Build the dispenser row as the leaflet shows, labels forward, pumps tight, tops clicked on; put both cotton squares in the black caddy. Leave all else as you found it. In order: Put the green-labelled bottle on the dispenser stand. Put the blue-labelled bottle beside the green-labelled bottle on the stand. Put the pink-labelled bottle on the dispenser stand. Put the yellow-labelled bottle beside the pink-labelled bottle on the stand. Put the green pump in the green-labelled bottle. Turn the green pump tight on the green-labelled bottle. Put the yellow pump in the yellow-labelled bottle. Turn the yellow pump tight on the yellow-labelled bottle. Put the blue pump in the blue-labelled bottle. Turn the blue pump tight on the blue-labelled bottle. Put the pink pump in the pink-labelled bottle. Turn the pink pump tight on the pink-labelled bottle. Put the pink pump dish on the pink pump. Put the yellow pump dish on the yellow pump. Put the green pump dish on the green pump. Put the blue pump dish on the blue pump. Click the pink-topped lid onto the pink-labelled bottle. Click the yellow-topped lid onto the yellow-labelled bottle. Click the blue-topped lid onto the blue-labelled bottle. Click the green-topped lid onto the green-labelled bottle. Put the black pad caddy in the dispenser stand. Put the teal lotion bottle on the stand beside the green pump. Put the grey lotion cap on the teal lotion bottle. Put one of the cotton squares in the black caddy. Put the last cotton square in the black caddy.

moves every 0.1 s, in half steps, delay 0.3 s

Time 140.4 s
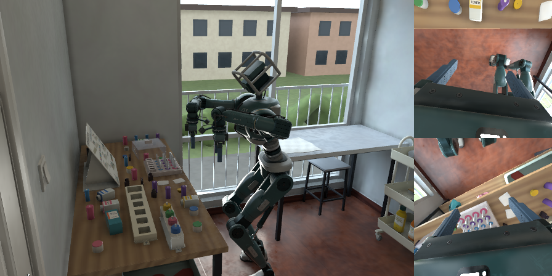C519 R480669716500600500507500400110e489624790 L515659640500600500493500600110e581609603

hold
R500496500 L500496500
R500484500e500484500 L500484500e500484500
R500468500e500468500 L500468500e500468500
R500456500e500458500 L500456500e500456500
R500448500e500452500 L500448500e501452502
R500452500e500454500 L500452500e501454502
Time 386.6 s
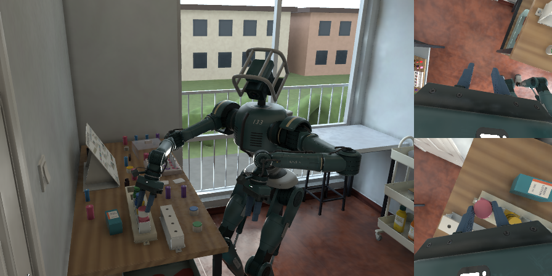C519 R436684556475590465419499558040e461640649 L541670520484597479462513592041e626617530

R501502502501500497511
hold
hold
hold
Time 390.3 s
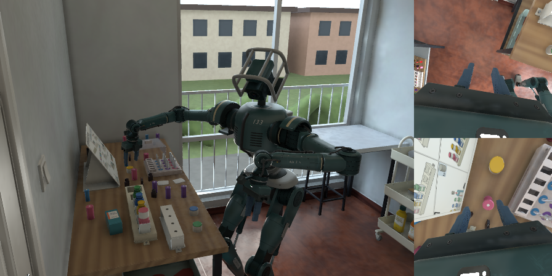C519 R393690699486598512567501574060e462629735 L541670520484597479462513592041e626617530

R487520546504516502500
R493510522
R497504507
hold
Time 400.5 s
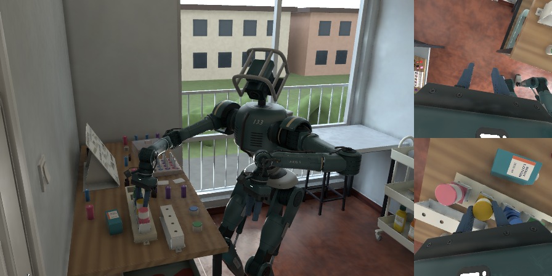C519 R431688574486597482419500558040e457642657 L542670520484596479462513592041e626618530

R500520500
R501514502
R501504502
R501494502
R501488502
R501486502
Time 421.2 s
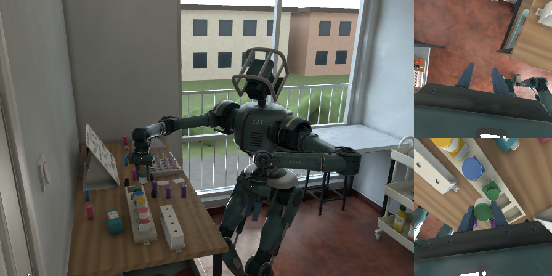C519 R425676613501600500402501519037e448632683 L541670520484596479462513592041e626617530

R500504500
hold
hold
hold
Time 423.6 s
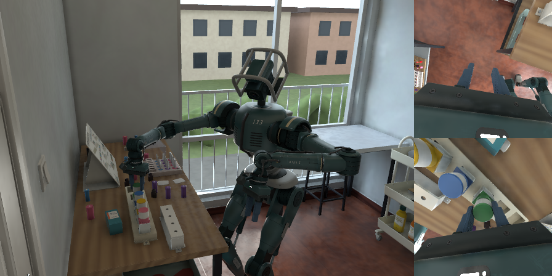C519 R420687610500600500405500532039e449636679 L541670520484597479462513592041e626618530

R500500500500520500500
hold
hold
R501506502
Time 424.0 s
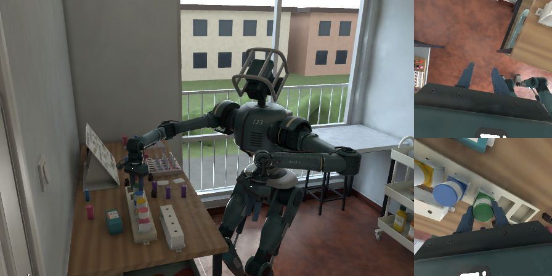C519 R420688610500600500417500555040e449637679 L541670520484597479462513592041e626617530

R501510502
R501516502
R501520502
R501522502
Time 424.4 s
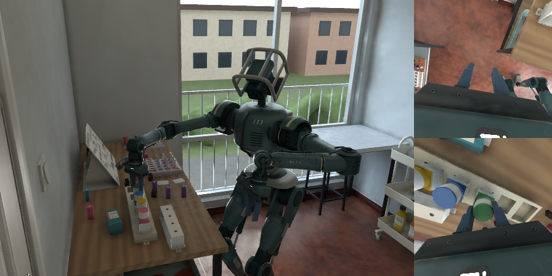C519 R420688610499600500419500558040e449637679 L541670520484596479462513592041e626617530

R501524502
hold
hold
R501516502
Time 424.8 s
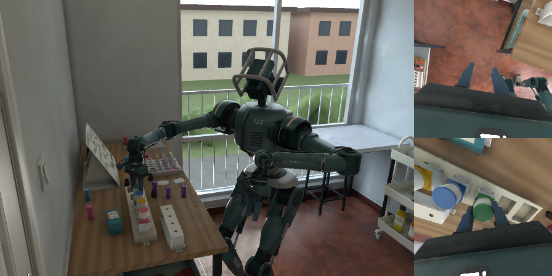C519 R420689610499600499418500558040e449637679 L542670520484596479462513592041e626617530

R501510502
R501502502
R501492502
R500488500
R500488500
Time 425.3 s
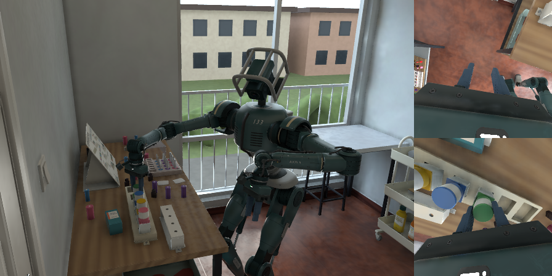C519 R420689610499600499418500558040e449637679 L542670520484596479462513592041e626617530

hold
hold
hold
R502504499
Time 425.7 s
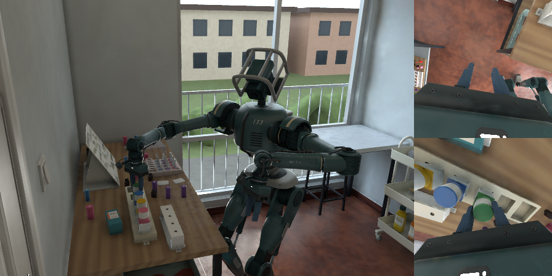C519 R420687610499600500418499558040e449636679 L541670520484597479462513592041e626617530

R502508499
R501510502
R501508502
hold
R502502499501500497510
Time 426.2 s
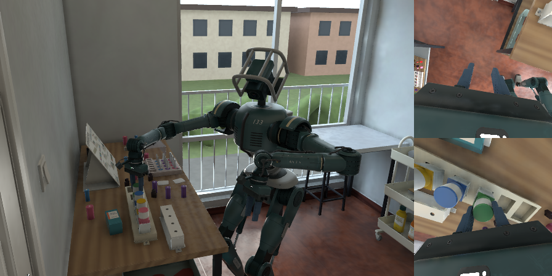C519 R420688610499600500418499558040e449637679 L541670520484597479462513592041e626617530

hold
hold
hold
hold
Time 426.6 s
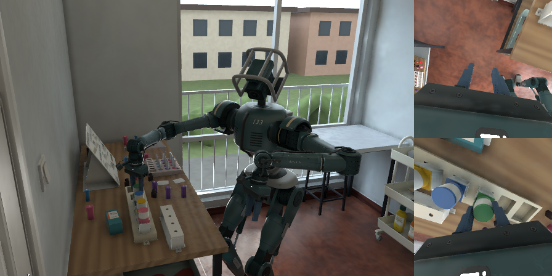C519 R420689610500600500418500558046e449637679 L541670520484597479462513592041e626617530

hold
R500490500
R499478503
R501464509
R507454522
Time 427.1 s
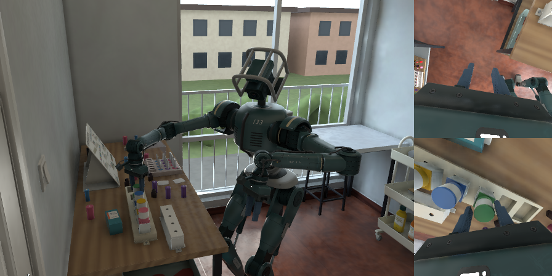C519 R420689610501600500418500558050e449637679 L541670520484597479462513592041e626617530

R515454550e494490554
R522456579500498500500e497494583
R528462599500496500500
R532466608500496500500
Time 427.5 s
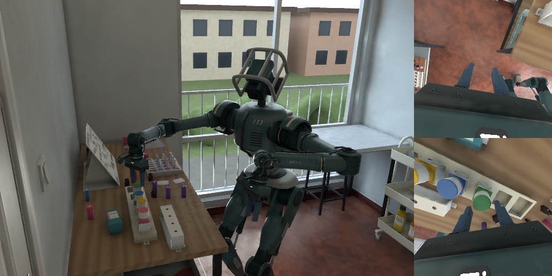C519 R421680613500600500418500558050e448634681 L541670520484597479462513592041e626617530

R535472609502496499500
R532478605
R532486608501496497500
R535492616
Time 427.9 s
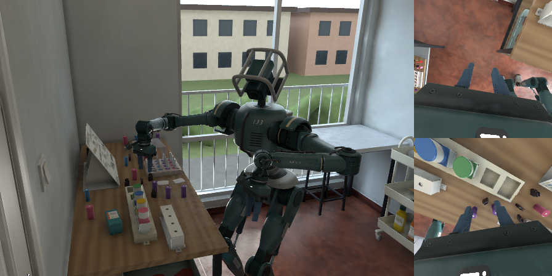C519 R427672635499600500417500556050e449632703 L541670520484597479462513592041e626618530

R537498619502496499500
R537500619502496499500
R536500615501496497500
R533502610
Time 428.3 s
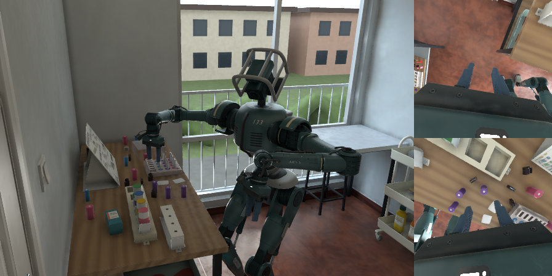C519 R434669659500600500416500554050e456628726 L541670520484597479462513592041e626618530

R534506611500496500500
R535508613500496500500e607444566
R535512616502496499500
R533516614
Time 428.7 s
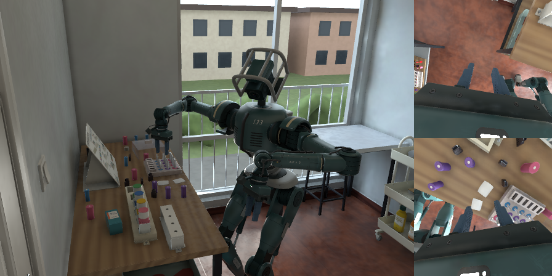C519 R441670684500600500414500551050e474616748 L541670520484597479462513592041e626618530

R532516608500496500500
R529514596e591476519
R521512572e564490511
R514508548502498499500
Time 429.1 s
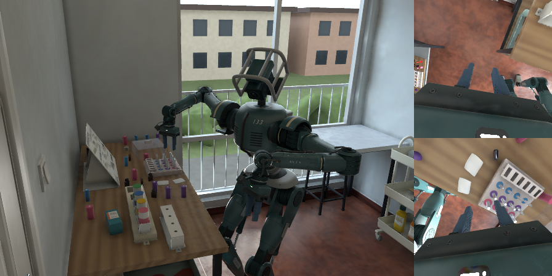C519 R449673709500600500413500549050e498605761 L541670520484597479462513592041e626617530

R507504526
hold
hold
R500500500
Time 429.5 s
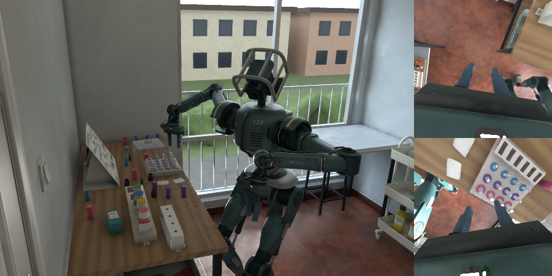C519 R453675723500600500412500547050e513601764 L541670520484597479462513592041e626618530

hold
B499496493
B496489481
B494481468
B492474458
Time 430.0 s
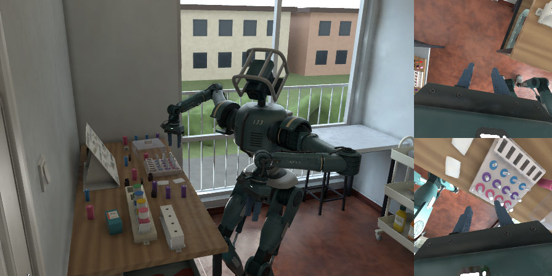C519 R453675723500600500412500547050e514601764 L541670520484597479462513592041e626618530

B490470452
B489469449
B489470450
B491474456
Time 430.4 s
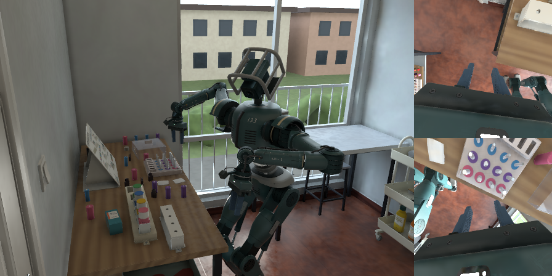C519 R457675744500600500417500556050e520601775 L524670533482597481472513595041e612618533

B493479465
B495486477
B498494489
B500496492
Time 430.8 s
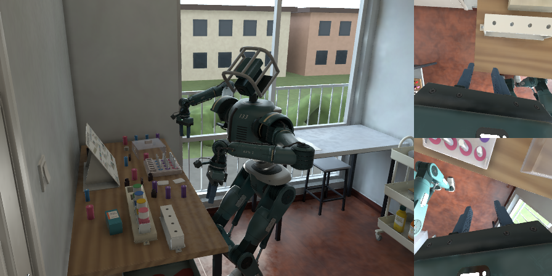C519 R467675772500600500426500567050e534601794 L502670553479597484486513598041e588618541

B500491484
B500482471
B499475460
B499470453
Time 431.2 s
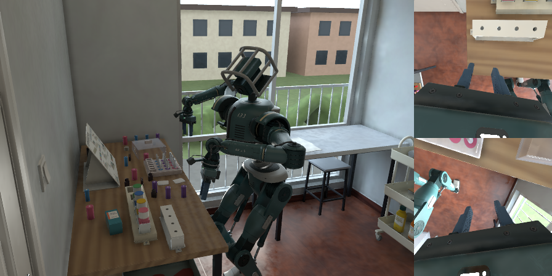C519 R470674779500600500429500571050e539601800 L496670559479597485490513599041e581618545

B498468449
B498469450
B499472455
B499477463
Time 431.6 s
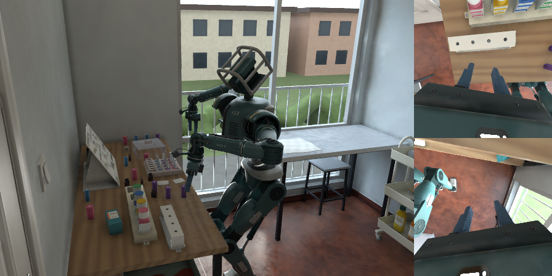C519 R477675797500600500437500577050e548601811 L481670576477597487500513599041e562618553

B499484474
B500492486
B501496492
B502493487
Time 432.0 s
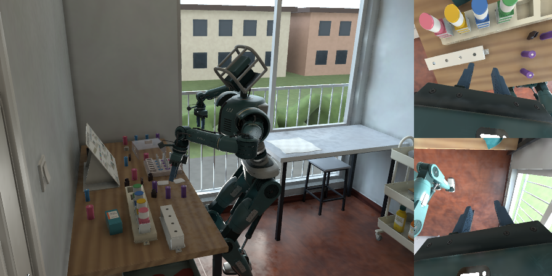C519 R491675821500600500449500586050e562601823 L462670602476597491515513598041e540618566

B504485474
B506477462
B507471453
B507468449
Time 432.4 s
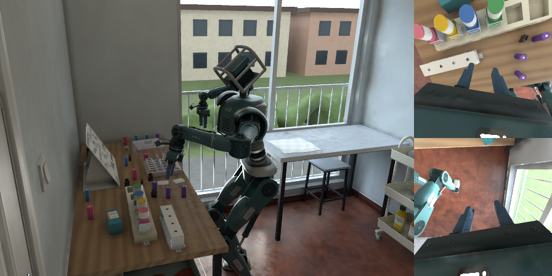C519 R494674825500600500452500588050e566601826 L458670606475597492518513597041e534618570

B506468448
B506471452
B506476460
B504483470
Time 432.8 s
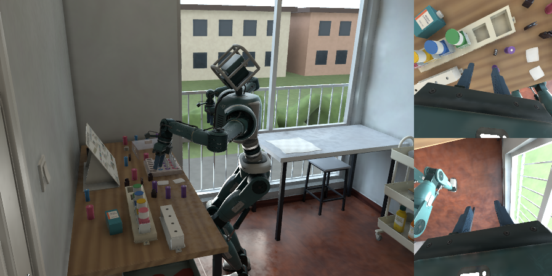C519 R509675846500600500466500594050e578601835 L439670636474597495533513594041e512618585

B502490483
B502495492
B504493487
B509486473
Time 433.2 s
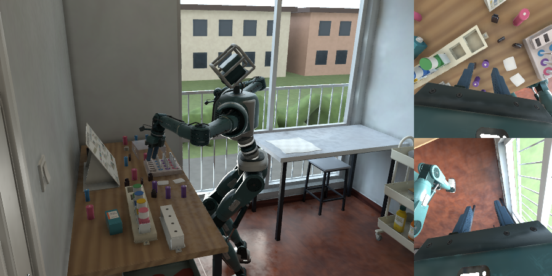C519 R521675860500600500476500597050e591601842 L429670659474597498543513589041e494618602

B513477458
B516471448
B517469445
B516470446
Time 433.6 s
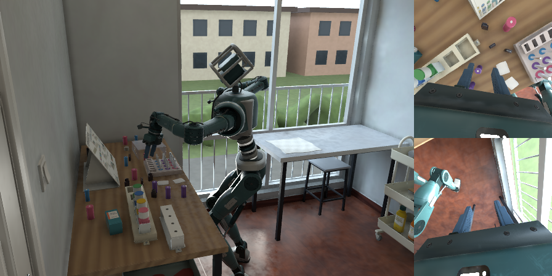C519 R527674866500600501482499598050e595601843 L423670670474596500548513587041e487618608

B514474453
B511481464
B507489478
B503495489
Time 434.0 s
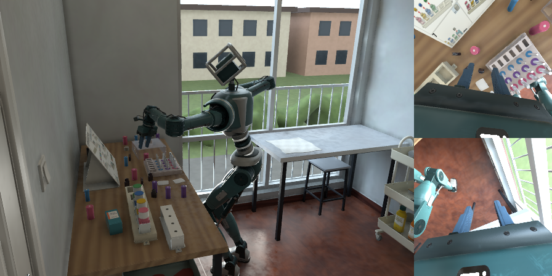C519 R545675882500600500498500600050e608601848 L411670706474597504562513578041e463618634

B506494486
B514487470
B522479452
B526474441
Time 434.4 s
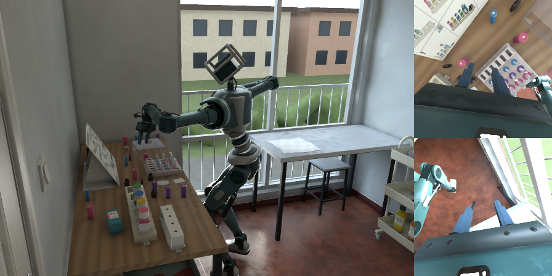C519 R553675886500600500505500600050e615601850 L408670719474597506566513574041e453618647

B528472438
B526474441
B522479451
B515486467
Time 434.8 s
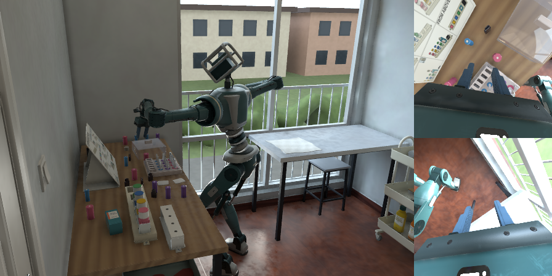C519 R568675896500600500519500598050e623601850 L400670752476597509577513563041e437618670

B507493485
B505496488
B512494476
B522489459
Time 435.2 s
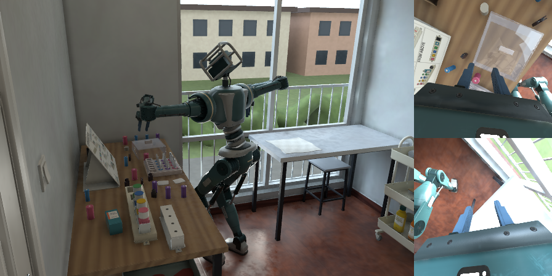C519 R582675902500600500532500595050e632601850 L397670782477597512584513552041e421618699

B530484445
B533481439
B532481440
B528484447
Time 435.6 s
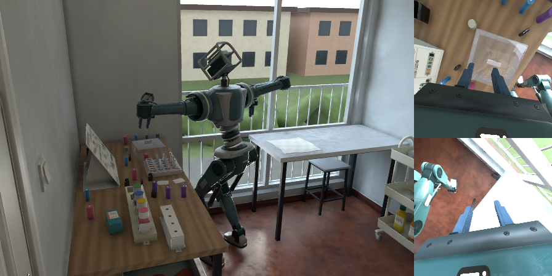C519 R590675904500600500540500592050e635601848 L395670800478596515588513545041e414618713

B521489461
B511494480
hold
hold
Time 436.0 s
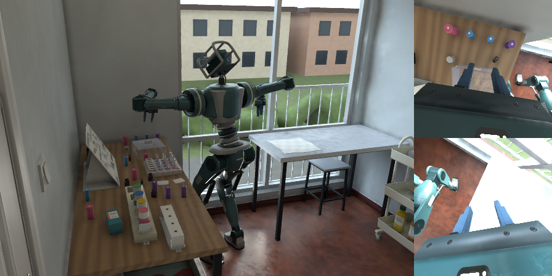C519 R607675907500600500555500583050e641601844 L397670839481597518595513529041e400618750

hold
hold
hold
hold
